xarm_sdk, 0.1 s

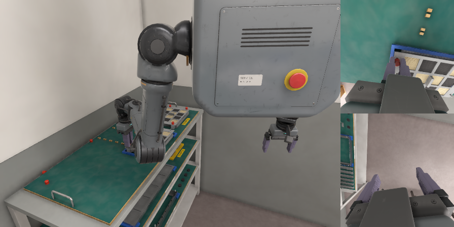R 283 -220 101, 20 0 -98, 1 -100 0, 94. L 366 461 68, 0 0 -100, 94 -35 0, 15. Base. Camera -570 177 656, 91 7 -41, 6 -100 -3
right.set_servo_cartesian([282.9, -219.6, 101.1, 179.9, -11.4, 0.4])
right.set_gripper_position(850)
left.set_servo_cartesian([365.5, 460.6, 68.1, 179.9, 0.1, 69.3])
left.set_gripper_position(133)
base.move(0.0, 0.0, 0.0)

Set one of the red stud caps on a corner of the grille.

left.set_servo_cartesian([364.7, 461.2, 66.1, 179.9, 0.0, 69.3])
left.set_gripper_position(1)
base.move(0.1, 0.0, 0.0)
